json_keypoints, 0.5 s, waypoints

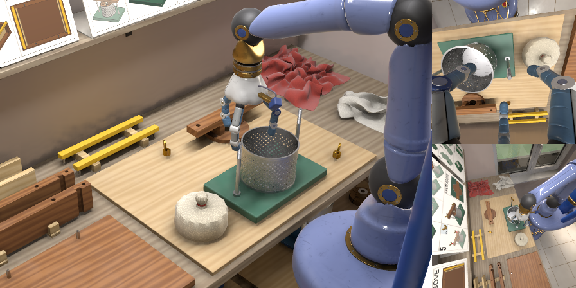R 398 67 208, -1 -1 -100, 65 76 -1, 96, tips 0 -61 147, 46 26 147, -48 28 147. Base. Camera -342 1075 1020, 52 -64 -56, -76 -65 3
{"arm": {"points": [399.7, 68.3, 327.7, 360.9, 23.0, 208.5, 436.1, 111.8, 207.0], "thumb": [0.0, -60.5, 146.6], "index": [45.9, 26.5, 146.6], "middle": [-47.8, 27.6, 147.0]}, "base": [0.0, 0.0, 0.000]}

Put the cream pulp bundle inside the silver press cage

{"arm": {"points": [405.9, 174.4, 299.4, 374.5, 145.4, 179.6, 436.0, 203.3, 179.3], "thumb": [0.0, -43.9, 146.6], "index": [33.1, 18.8, 146.7], "middle": [-32.7, 18.7, 147.0]}, "base": [0.1, 0.1, 0.000]}
